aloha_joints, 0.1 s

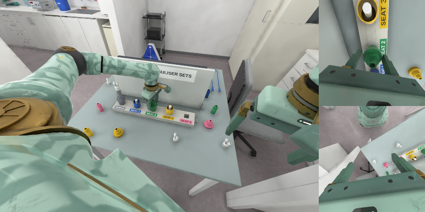R joints 125 23 -97 117 147 -99 114, 344 -48 330, 0 0 -100, -12 99 0, 110. L joints 84 62 -100 96 106 -83 155, 460 370 71, 0 -1 -100, -99 -10 0, 61. Torso joints 361. Base. Head 39 48. Camera 119 50 576, 52 42 -74, 63 -78 0
[1.463, 1.087, -1.741, 1.673, 1.848, -1.448, 2.709, 0.55, 2.186, 0.397, -1.697, 2.037, 2.558, -1.725, 1.990, 1.00, 0.361, 0.000, 0.000, 0.000, 0.676, 0.839]

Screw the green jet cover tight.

[1.464, 1.088, -1.741, 1.676, 1.849, -1.450, 2.712, 0.37, 2.186, 0.397, -1.697, 2.037, 2.558, -1.725, 1.990, 1.00, 0.361, 0.000, 0.000, 0.000, 0.676, 0.839]
